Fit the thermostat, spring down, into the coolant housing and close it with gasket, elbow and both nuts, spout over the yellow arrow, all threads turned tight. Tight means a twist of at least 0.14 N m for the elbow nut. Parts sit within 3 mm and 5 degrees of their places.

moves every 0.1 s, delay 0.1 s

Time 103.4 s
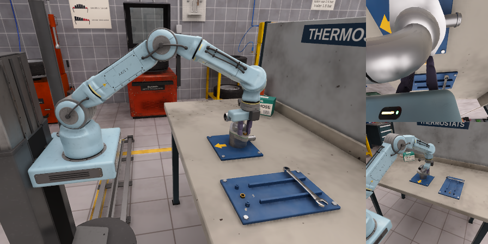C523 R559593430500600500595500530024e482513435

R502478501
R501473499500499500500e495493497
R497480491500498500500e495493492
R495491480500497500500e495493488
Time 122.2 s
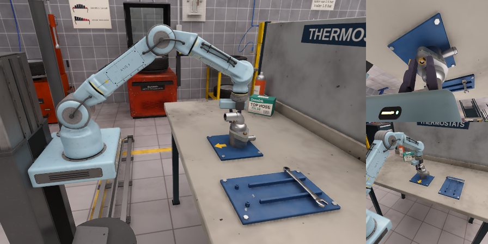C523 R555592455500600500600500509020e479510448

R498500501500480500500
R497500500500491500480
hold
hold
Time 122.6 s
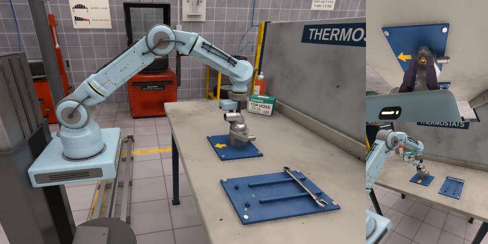C523 R554592456500600500593500536017e479510446

hold
hold
hold
R500500500500509500500
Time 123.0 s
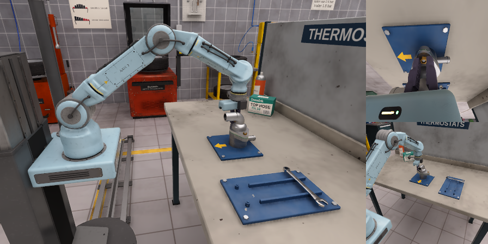C523 R554592456500600500593500536012e479510446

R500500499500530500500
R500500498500548501500
R499500497500557501500
R499501498500557500500
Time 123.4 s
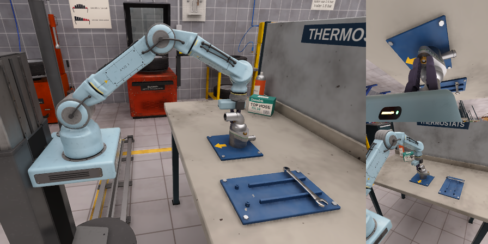C523 R554592455500600500599500484012e478510452

R498501498500558500500
R498501498500559500500
R498501499500558500500
R497501499500556500500
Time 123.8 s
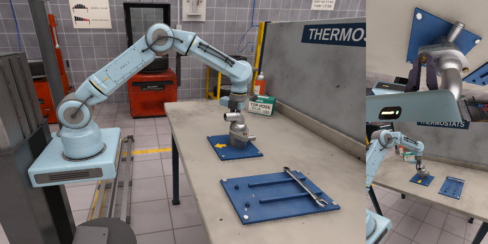C523 R553592454500600500560500420012e478511457

R498501500500546500500e498502511
R498501500500534500500
R499501501500521500500
R500501501500511500510
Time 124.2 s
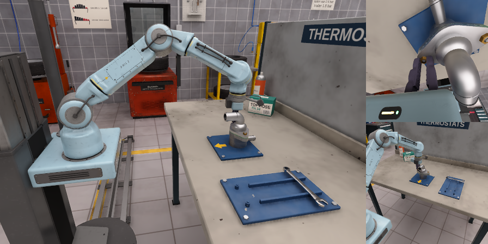C523 R552592454500600500490500401012e476512463

R500501500500503500508
hold
hold
R501500500500493500500
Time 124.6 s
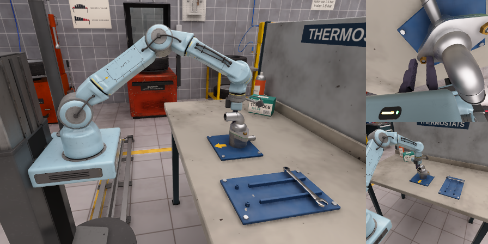C523 R552592453500600500484500401020e476512464

R502500499500471500500
R504500498501450500500
R505500499501442500500
R505500501500442500500
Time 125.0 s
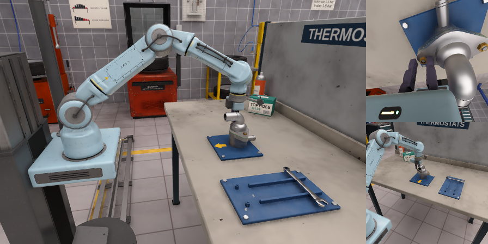C523 R553592453500600500535500406020e478511458

R503499503500441499500
R503499504500441499500
R502499504500442500500
R501500505500444500500
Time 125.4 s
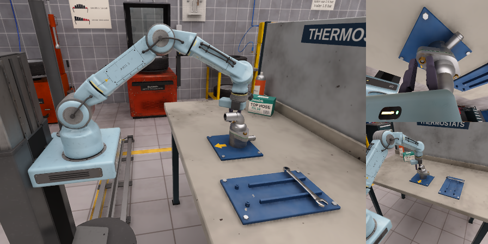C523 R555592454500600500595500468020e479511451

R500500504500453500500
R499500503500465500500
R498501501500479500500e500499491
R497500499500490500480
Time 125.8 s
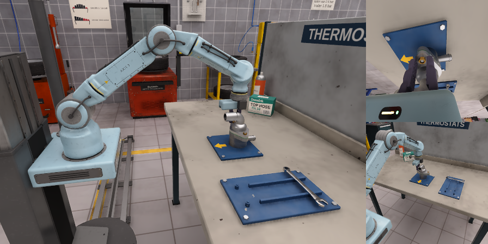C523 R555592456500600500596500527020e479511448

R498500499
hold
hold
hold
